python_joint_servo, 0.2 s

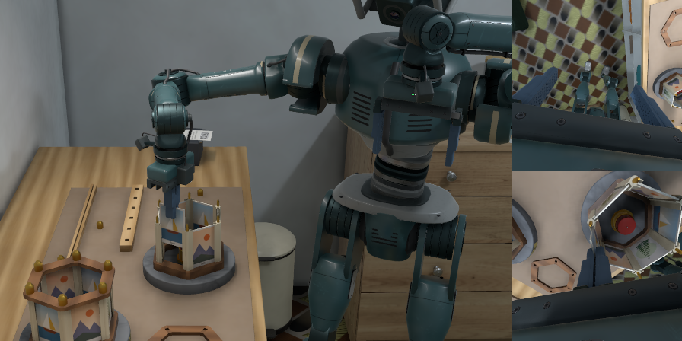R joints 57 71 -53 106 -98 99 -54, 418 -381 185, 0 0 -100, -100 8 0, 1. L joints 132 21 -112 73 -51 97 -133, 486 113 439, 0 0 -100, 0 -100 0, 110. Torso joints 477. Base. Camera 1663 298 934, -84 -33 -42, -38 93 2
right.servo_j([1.004, 1.240, -0.918, 1.854, -1.713, 1.727, -0.947])
right.gripper.move(0.001)
left.servo_j([2.310, 0.359, -1.953, 1.278, -0.896, 1.698, -2.313])
left.gripper.move(0.110)
torso.move(0.477)
base.move(0.000, 0.000, 0.000)

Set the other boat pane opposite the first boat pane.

right.servo_j([0.932, 1.242, -0.949, 1.848, -1.760, 1.634, -0.953])
right.gripper.move(0.000)
